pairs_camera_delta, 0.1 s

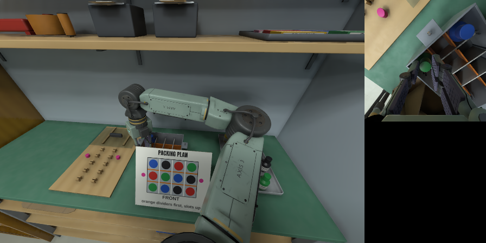R -169 117 563, -3 81 58, 76 -36 54, 26. Base. Camera 526, 0 -80 -60

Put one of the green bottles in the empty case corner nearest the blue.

position x=+11 y=-17 z=-13 rotation rx=-0.2 ry=-1.2 rz=-0.9 grip=+11 | base forward=+0 left=+0 turn_left=+0.0
